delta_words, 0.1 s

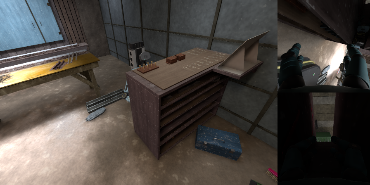R 80 956 953, 55 0 -84, 0 -100 -1, 35, tips 19 -26 131, 19 25 131, -19 26 131, -19 -26 131. L 248 1005 1471, -40 64 -65, -34 -77 -55, 112, tips 19 66 131, 19 -66 131, -19 -66 131, -19 66 131. Base. Camera 1403, -5 57 82, 100 8 0

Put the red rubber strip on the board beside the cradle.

R left 19 down 3 away 29 tipaway 0 open 2t500498501i500500500m500500500r500498500 L right 0 tipaway 0r500500500 B500500500
